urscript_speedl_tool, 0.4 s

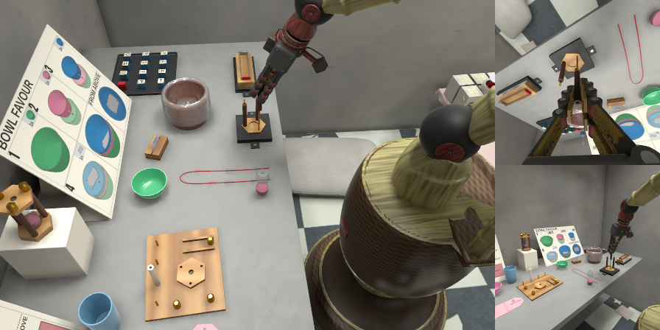R 30 643 769, -36 92 16, -39 1 -92, 10. Camera 801, 0 77 64, 100 0 0

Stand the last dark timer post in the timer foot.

speedl(in_tool([0.060, 0.002, 0.140, 0.00, 0.00, 0.00]), a=5)
rq_move(255)
